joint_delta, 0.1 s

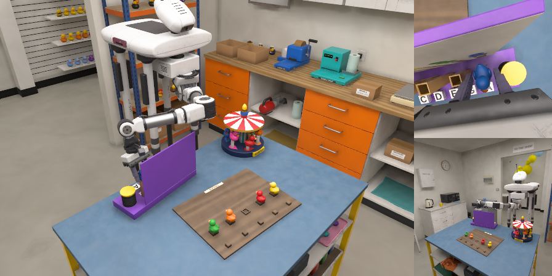R joints 22 100 92 91 -85 -96 -118, 518 -502 992, 29 3 -96, 12 -99 0, 46. Torso joints 670. Base. Camera 1500 -1070 1846, -61 60 -52, 70 72 0

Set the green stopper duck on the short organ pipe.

R501501499499499499500505 B500500500
